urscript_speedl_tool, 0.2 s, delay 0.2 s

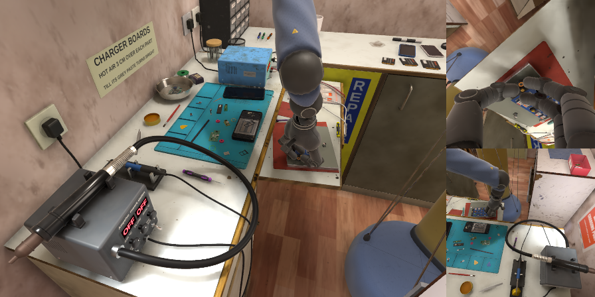R 227 592 615, 16 95 27, -62 -11 78, 2, tips 0 -14 159, 15 13 161, -15 9 159. Base. Camera 1382, -2 66 75, 100 4 0

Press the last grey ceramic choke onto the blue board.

speedl(in_tool([-0.034, 0.018, -0.018, 0.23, -0.10, 0.79]), a=5)
rq_move(255)
set_thumb([0.000, 0.000, 0.000])
set_index([0.000, 0.000, 0.000])
set_middle([0.000, 0.000, 0.000])
set_base([0.000, 0.000, 0.00])
